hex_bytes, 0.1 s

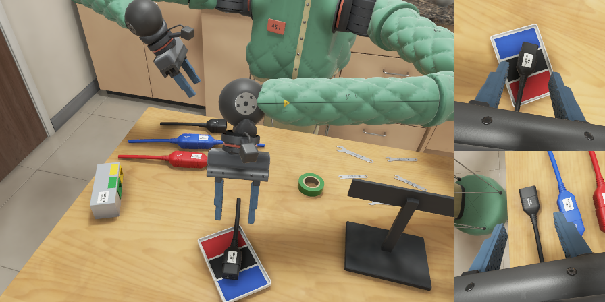R -92 499 826, 51 86 -6, -12 0 -99, 59. L 16 528 413, -7 84 -54, -99 0 12, 51. Camera 1517, 0 67 75, 100 0 0

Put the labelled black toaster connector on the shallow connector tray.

8008018008008008007648228027CA800800800897
